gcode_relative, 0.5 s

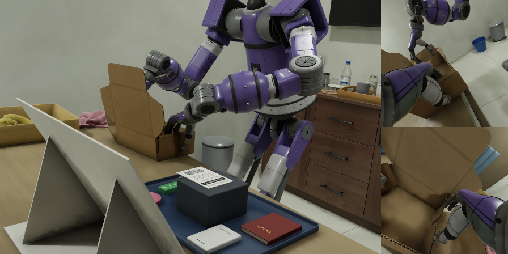R 521 -102 87, 3 1 -100, 99 11 3, 73, tips 15 6 125, 21 95 125, 4 93 125, -12 90 121. L 470 121 38, 1 -17 -99, -4 98 -17, 36, tips 15 -33 124, 21 -84 125, 4 -84 125, -13 -83 121. Base. Camera 1156 1148 417, -56 -79 -25, -82 57 4

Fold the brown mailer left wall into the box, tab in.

T1 G91 G1 X0.3 Y-0.7 Z0.3 A0.0 B0.0 C0.0 S65.4
T1 M100 (thumb) -0.1 3.3 0.1
T1 M100 (index) 0.0 -2.7 0.6
T1 M100 (middle) 0.0 -4.0 0.0
T2 G91 G1 X0.0 Y0.0 Z0.0 A0.0 B0.0 C0.0 S34.6
